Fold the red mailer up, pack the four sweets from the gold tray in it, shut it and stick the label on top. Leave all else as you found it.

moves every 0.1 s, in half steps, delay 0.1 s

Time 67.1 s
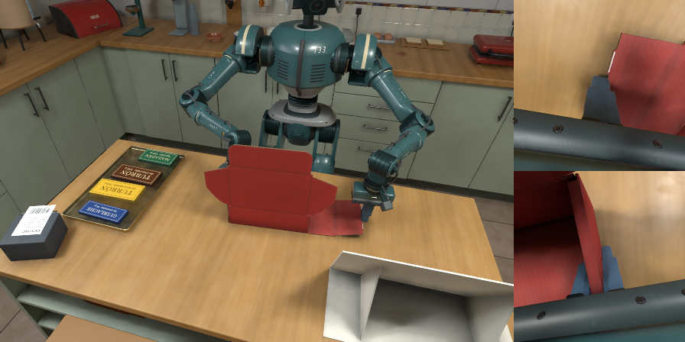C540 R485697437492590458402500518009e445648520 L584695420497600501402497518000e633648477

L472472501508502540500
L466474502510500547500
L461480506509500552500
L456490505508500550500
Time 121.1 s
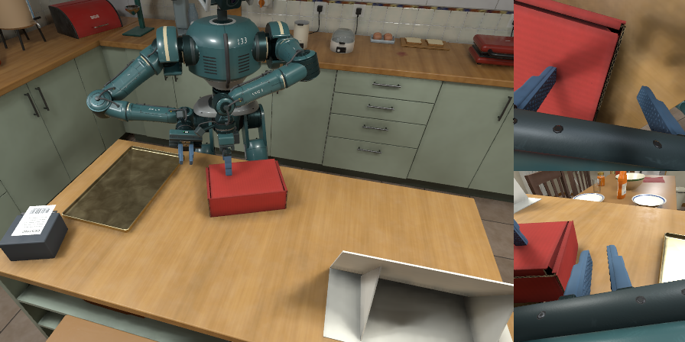C540 R441672464514524404404480481025e360646521 L478682468503598482485519597105e542609509

R374500472493492547500 L502506501
R374502472493492547500 L507478498
R376500473494492548500 L514446491502498501460
R375498475494492548500 L535432479502500501460
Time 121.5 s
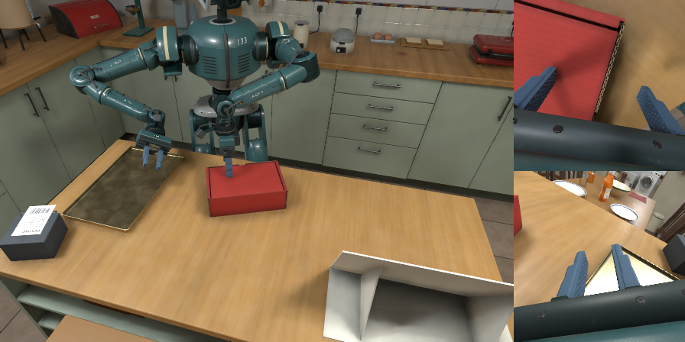C540 R415672458512524404418447477032e344630538 L478682468503598482484518597105e543609509

R373500474496492546500 L560436465503500500460
R374502472496492546500 L583444452503500500460
R376500473493490547500 L595450445502500501460e546478519
R376500473493490547500 L593454447502500501460
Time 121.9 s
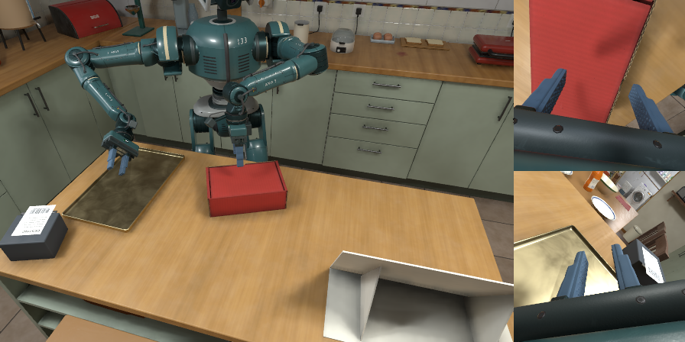C540 R387672452509524403444421475032e339619552 L490668461503599484484516597077e550604512

R375500475496492546500 L583460452503500500460
R376500473496492546500 L566468461503500500460
R380500474494492545500 L549476471502500501460
R397504471494492542500 L526488485500500500460
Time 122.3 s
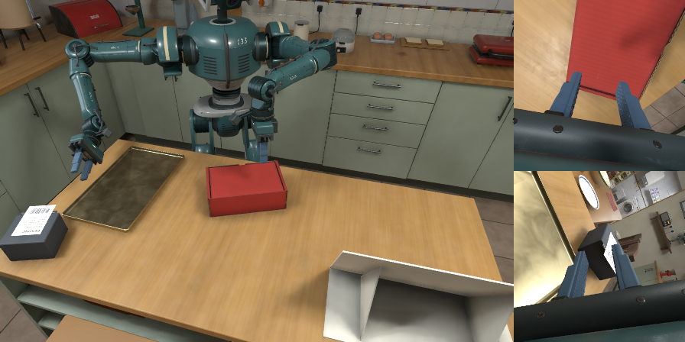C540 R361672446508523403476406476032e338615557 L508659451502599486484514598041e557601515

R420508466495494534500 L511498495
R452512457497496520500
R479514455
R495510469
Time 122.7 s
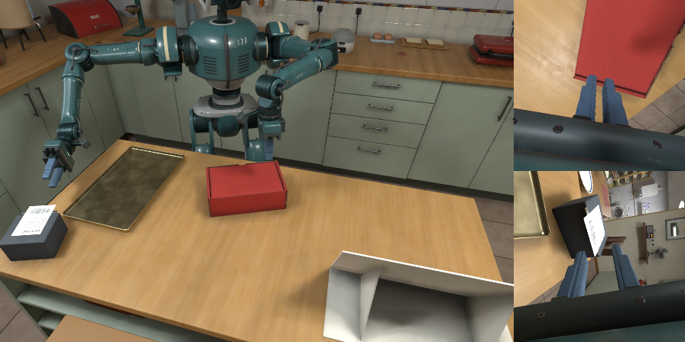C540 R343674439507521403501402479032e339618553 L511658449502599486484514598005e558601515

hold
hold
hold
R503514482500500500496
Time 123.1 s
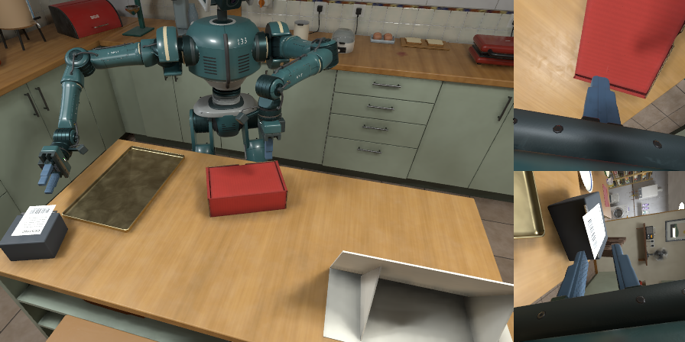C540 R342675435507521402502402479032e339621550 L511658449502599486484514598000e558601515

R504528464
R507528453e516526452
R504520454
R502508460 L500500500
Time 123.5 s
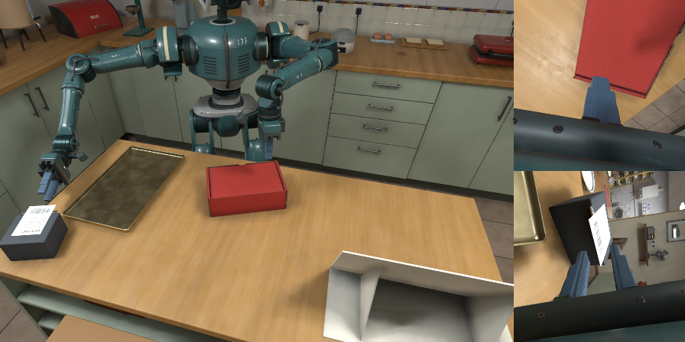C540 R343680428507521403502402479028e341625544 L511658449502599486484514598000e558601515

R501508471500502500472
R500502483
hold
hold
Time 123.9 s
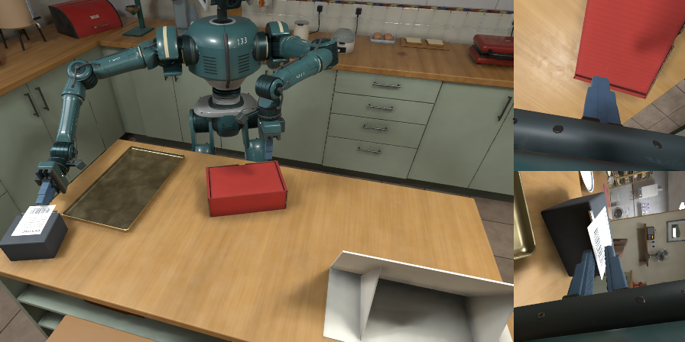C540 R343681422507521402502402480010e344628538 L511658449502599486484514598000e558601515

R500500500
hold
R500502503
R499484514
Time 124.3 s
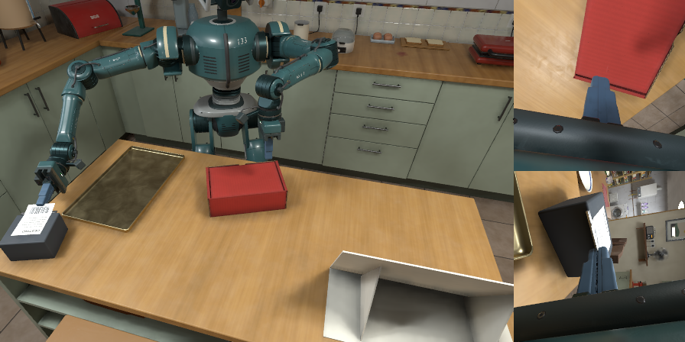C540 R343680421507520402501402480000e344628538 L511658449502599486484514598000e558601515

R500462527
R504444538
R518446540
R544464535500498500500
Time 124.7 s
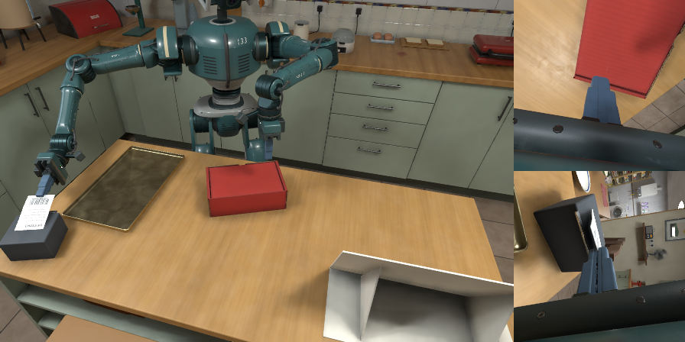C540 R344673426506520402501402480000e341623545 L511658449502599486484514598000e558601515

R574480527
R601492525
R617494526499498502500
R623496528
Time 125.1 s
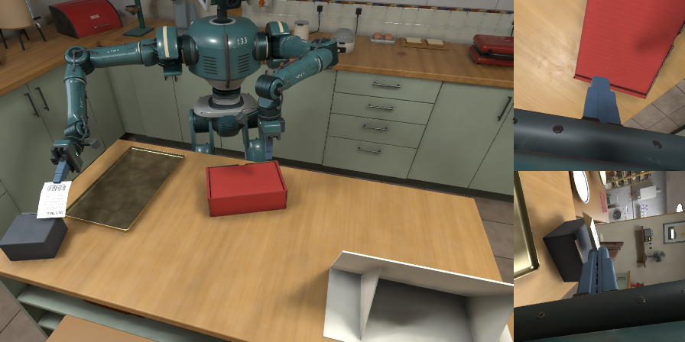C540 R358668433507520402501402480000e339619551 L511658449502599486484514598000e558601515

R624498527498498499500
R624496527498498499500
R624496527
R626496528500498500500e518522449
